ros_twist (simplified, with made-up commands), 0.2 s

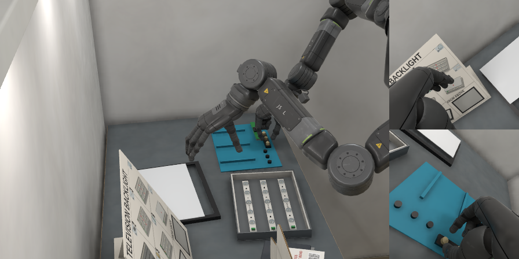R 340 -375 841, 4 0 -100, 100 1 4, 9, tips 15 30 124, 15 64 126, 7 43 74, -10 40 66, -22 40 59. L 553 64 1053, 0 0 -100, -100 0 0, 96, tips 15 12 123, 21 -106 124, 4 -106 125, -13 -107 122, -28 -104 102. Base. Camera 685 1439 1827, -5 -89 -46, -99 9 -5

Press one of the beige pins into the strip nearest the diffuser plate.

right_twist: {linear: {x: 0.003, y: -0.004, z: -0.034}, angular: {x: 0.00, y: 0.00, z: 0.00}}
right_gripper: {position: 0.009}
right_thumb: {thumb_x: 0.000, thumb_y: 0.000, thumb_z: 0.000}
right_index: {index_x: 0.000, index_y: 0.000, index_z: 0.000}
right_middle: {middle_x: 0.000, middle_y: 0.000, middle_z: 0.000}
right_ring: {ring_x: 0.000, ring_y: 0.000, ring_z: 0.000}
right_little: {little_x: 0.000, little_y: 0.000, little_z: 0.000}
left_twist: {linear: {x: 0.000, y: 0.000, z: 0.000}, angular: {x: 0.00, y: 0.00, z: 0.00}}
left_gripper: {position: 0.096}
left_thumb: {thumb_x: 0.000, thumb_y: 0.000, thumb_z: 0.000}
left_index: {index_x: 0.000, index_y: 0.000, index_z: 0.000}
left_middle: {middle_x: 0.000, middle_y: 0.000, middle_z: 0.000}
left_ring: {ring_x: 0.000, ring_y: 0.000, ring_z: 0.000}
left_little: {little_x: 0.000, little_y: 0.000, little_z: 0.000}
cmd_vel: {linear: {x: 0.000, y: 0.000}, angular: {z: 0.00}}
